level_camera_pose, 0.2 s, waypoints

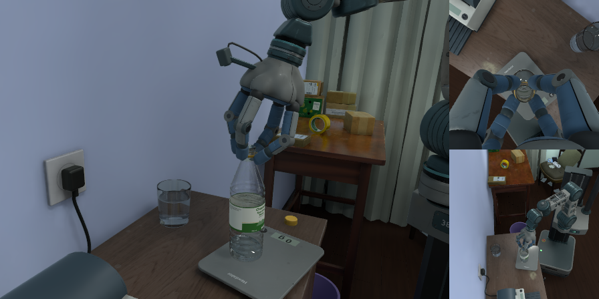R 50 168 585, -29 95 -6, 53 21 82, 24, tips 0 -21 157, 22 0 157, 0 22 157, -22 0 157. Camera 404, 1 28 96, 100 -4 0
R513542396471595494553521582024t500500500i500500500m500500500r500500500

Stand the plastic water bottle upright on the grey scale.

R513543396471595494553521582009t500502499i496500499m500495498r504500499
